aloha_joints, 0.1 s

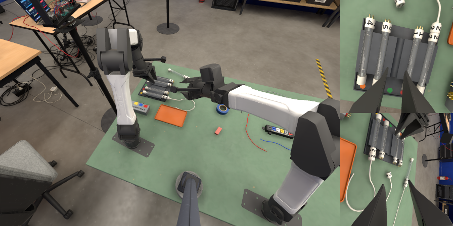R joints 56 22 97 7 93 103, 349 189 943, 49 64 -59, 50 35 79, 42. L joints -26 25 92 68 75 72, 406 375 863, 4 -27 -96, -99 -15 0, 29. Camera -97 31 1433, 50 25 -83, 44 -90 0
[-0.456, 0.433, 1.599, 1.195, 1.310, 1.251, 0.38, 0.979, 0.390, 1.694, 0.124, 1.626, 1.796, 0.56]

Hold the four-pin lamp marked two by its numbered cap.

[-0.386, 0.291, 1.782, 1.137, 1.304, 1.321, 0.38, 0.989, 0.361, 1.735, 0.096, 1.641, 1.794, 0.56]
